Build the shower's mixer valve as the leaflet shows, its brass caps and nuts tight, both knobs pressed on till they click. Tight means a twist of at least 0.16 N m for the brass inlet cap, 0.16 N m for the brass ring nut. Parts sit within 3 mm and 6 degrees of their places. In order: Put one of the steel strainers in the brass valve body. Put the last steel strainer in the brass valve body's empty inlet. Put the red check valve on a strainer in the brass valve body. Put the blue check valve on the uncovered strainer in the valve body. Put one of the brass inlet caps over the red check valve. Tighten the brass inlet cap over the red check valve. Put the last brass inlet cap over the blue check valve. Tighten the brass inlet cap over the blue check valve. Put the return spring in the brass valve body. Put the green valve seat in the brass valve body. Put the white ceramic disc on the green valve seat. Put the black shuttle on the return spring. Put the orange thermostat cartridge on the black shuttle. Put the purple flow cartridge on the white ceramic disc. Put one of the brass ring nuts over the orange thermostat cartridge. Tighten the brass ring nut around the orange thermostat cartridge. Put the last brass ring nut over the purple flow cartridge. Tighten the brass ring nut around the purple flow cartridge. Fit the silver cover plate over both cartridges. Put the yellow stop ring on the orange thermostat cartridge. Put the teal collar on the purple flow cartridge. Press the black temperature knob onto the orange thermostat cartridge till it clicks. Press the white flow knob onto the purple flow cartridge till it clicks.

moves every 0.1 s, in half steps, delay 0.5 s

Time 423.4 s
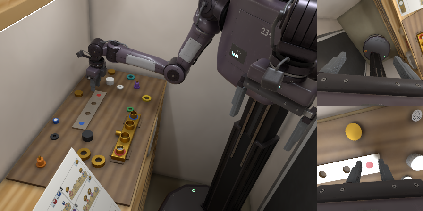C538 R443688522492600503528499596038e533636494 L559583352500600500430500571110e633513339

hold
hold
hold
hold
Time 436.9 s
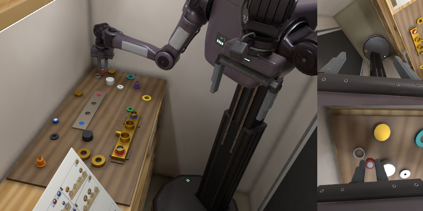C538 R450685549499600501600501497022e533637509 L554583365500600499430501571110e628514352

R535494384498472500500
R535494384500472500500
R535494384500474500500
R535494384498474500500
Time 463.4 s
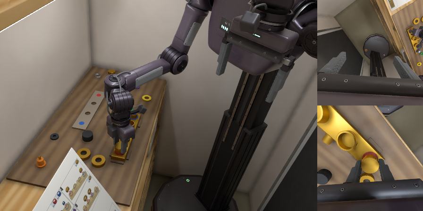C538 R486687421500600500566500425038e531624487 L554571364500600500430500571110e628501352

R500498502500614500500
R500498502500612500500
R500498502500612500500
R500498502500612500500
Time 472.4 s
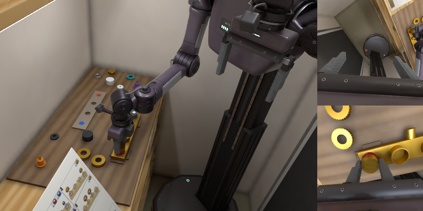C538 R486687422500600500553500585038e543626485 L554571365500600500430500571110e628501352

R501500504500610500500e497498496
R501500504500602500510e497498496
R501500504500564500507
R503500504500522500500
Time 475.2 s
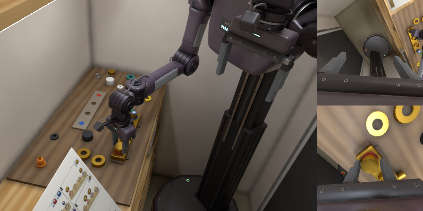C538 R486688422500600501415500553045e543627491 L554571365500600500430500571110e628501352

R500500502500390498500
R502500502500390498500
R502498502500390500500
R502498502500390500500e469492494
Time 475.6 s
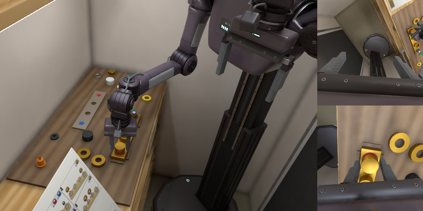C538 R486687422500600500402500481045e541626490 L554571365500600500430500571110e628501352

R500498502500390500500e483494494
R503498504500390500500e493498497
R503498504500388500500e497498496
R500498502500396498482e499498496
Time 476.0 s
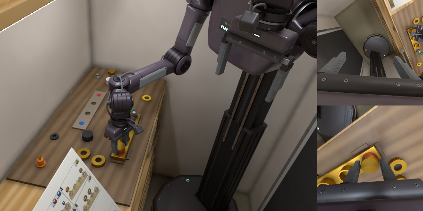C538 R486688422500600500459500409045e533624488 L554571365500600500430500571110e628501352

R500498502500436498500
R502500502500478500500
R500500502
hold
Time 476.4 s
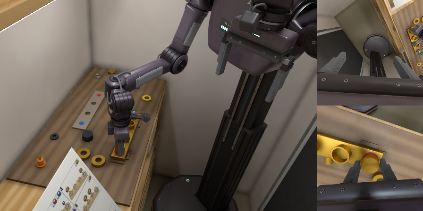C538 R486687422500600500541501409045e531624488 L554571365500600500430500571110e628501352

hold
hold
hold
R500498502500548500500
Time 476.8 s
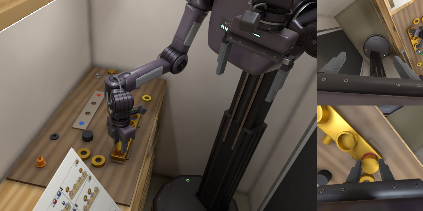C538 R486688422500600501566500425039e531624488 L554571365500600500430500571110e628501352

R500498502500594500500
R500498502500610502500
R500498502500612502500
R500498502500610500500
R500498502500610500500
R500498502500610500500
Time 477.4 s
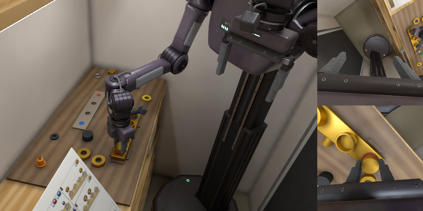C538 R486688422500600500545500411038e534625488 L554571365500600500430500571110e628501352

R500498502500610500500
R500498502500610500500
R500498502500610500500
R500498502500610500500
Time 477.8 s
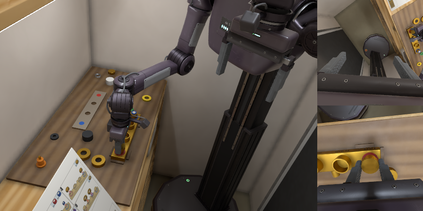C538 R486688422500600500473500404038e539626489 L554571365500600500430500571110e628501352

R500498502500610500500
R500498502500610500500
R500498502500610500500
R500498502500610500500
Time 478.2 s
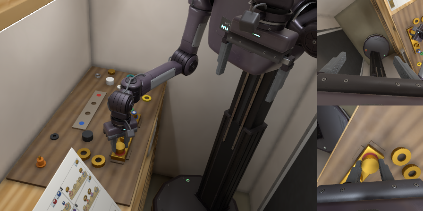C538 R486688422500600500406500467038e543626491 L554571365500600500430500571110e628501352

R500498502500610500500
R500498502502610500500
R500498502502610500500
R500498502500608500500
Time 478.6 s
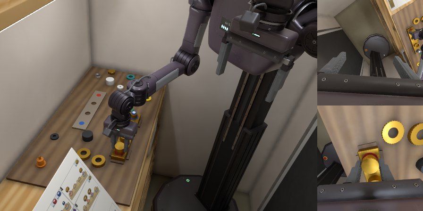C538 R486688422500600500413500549038e544627491 L554571365500600500430500571110e628501352

R500498502500608500500
R500498502502610500500e491494467
R500498502502610500500
R500498502500610500500
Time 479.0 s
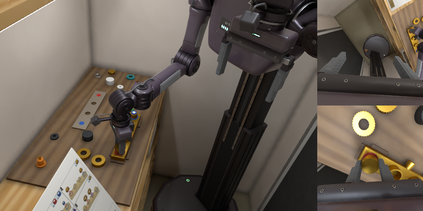C538 R486688422500600500468500595038e544626489 L554571365500600500430500571110e628501352

R502498502500610500500e495494468
R502498502500610500500e495496481
R500498502500610500500e497496490
R500498502500610500500e497496494
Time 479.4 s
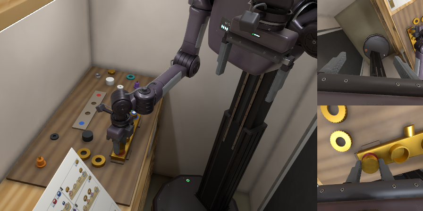C538 R486688422500600500549500587038e544626485 L554571365500600500430500571110e628501352

R500498502500610500500e497498494
R500498502500602500500e497500494
R503500504500590500500e498500498
R503500504500578500500e498498498
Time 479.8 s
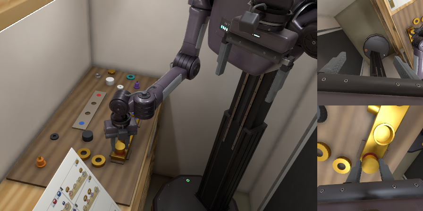C538 R486688422500600500599500510038e543624479 L554571365500600500430500571110e628501352

R503498504500562500500e497498496
R503498504500554500500e499498494
R500498502500540500500
R500500502500522500500
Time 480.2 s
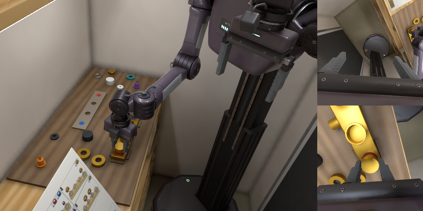C538 R485688421500600500579500439039e543624479 L554571365500600500430500571110e628501352

hold
hold
R503500504500504500510
R503500504500504500508
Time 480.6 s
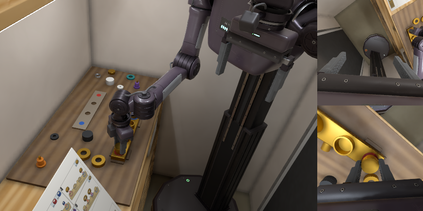C538 R486688422500600500549500413039e543624479 L554571365500600500430500571110e628501352

hold
hold
hold
hold
R498484502e486502512
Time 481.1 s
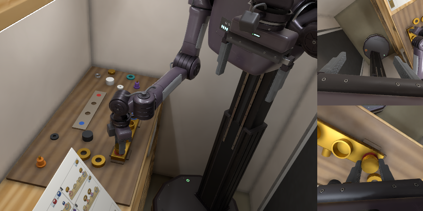C538 R486688422500600500541500409038e543624479 L554571365500600500430500571110e628501352

R498458502
R495450521500496500509
R490458554500492500500
R485474587500490498500
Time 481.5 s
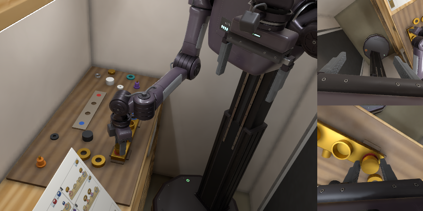C538 R486688422500600501540501408046e543624479 L554571365500600500430500571110e628501352

R482492612498486498500
R480502622498482500500e546508568
R478506625500478500500e555506555
R478508623502478500500e552502537
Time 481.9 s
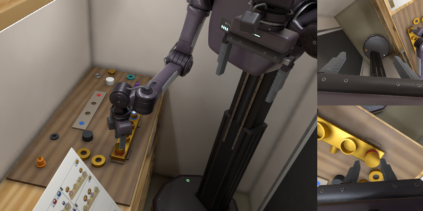C538 R484679427499600501542501409046e534625490 L554571364500600500430500571110e628501352

R477510621502476500500e550500521
R477510619500476500500e546500507
R477510621500474500500
R478508623500474502500
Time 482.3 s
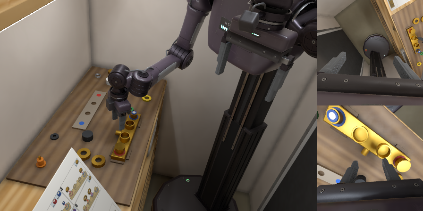C538 R480679452500600499554500416055e542627506 L554571365500600500430500571110e628501352

R478508625502474502500
R478508623502472500500
R477508621500472500500
R476510623500472500500
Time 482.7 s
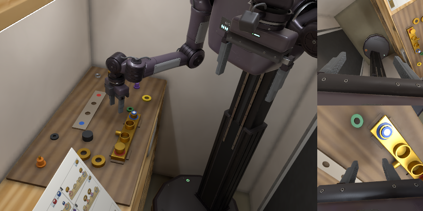C538 R475681476500600500567499426055e551627508 L554571365500600500430500571110e628501352

R476510623502474502500
R478508623502476502500
R478506623500476500500
R476506623500476500500
